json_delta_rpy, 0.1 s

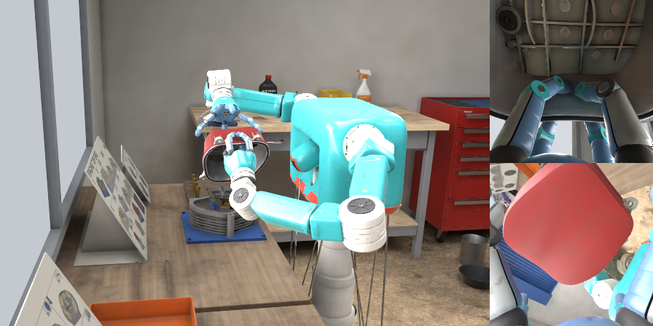R 377 75 1151, -5 78 -62, -100 -4 2, 126, tips 0 -90 112, 89 0 112, 0 90 112, -90 0 112. L 376 180 1164, 1 -83 55, 71 -38 -59, 2, tips 0 7 121, 8 0 123, 0 -9 122, -8 0 122. Base. Camera 600 1528 1469, -18 -95 -26, -98 17 3

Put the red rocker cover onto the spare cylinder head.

{"right": {"position": {"x": -0.3, "y": 7.3, "z": -5.5}}, "left": {"grip": 0.00}}
